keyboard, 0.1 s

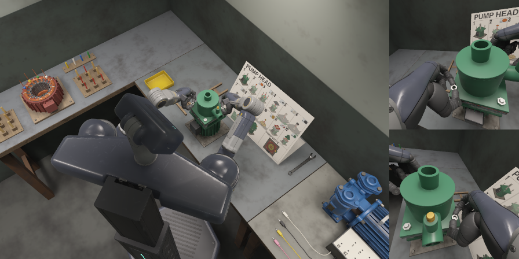R 87 1286 887, -44 90 -1, -9 -3 100, 3, tips 18 33 107, 19 57 108, 6 45 63, -10 43 56, -22 41 51. L -47 1279 910, 44 90 -9, -34 8 -94, 3, tips 18 -34 106, 19 -57 108, 7 -45 63, -10 -43 56, -22 -41 51. Base. Camera 1466, -3 86 52, 100 3 0

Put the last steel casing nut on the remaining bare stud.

R> x3 L> f3 x3
